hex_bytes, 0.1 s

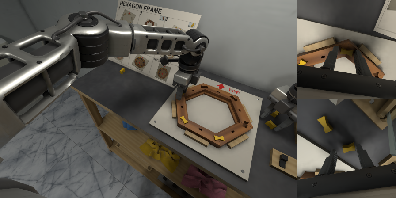R 438 419 269, 0 100 0, 30 0 -96, 46. L 132 398 387, 0 100 0, 56 0 83, 38. Base. Camera 444, 0 74 67, 100 0 0

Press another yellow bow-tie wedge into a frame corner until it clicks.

800800800800800800FCD800800800800800800A7F800800800
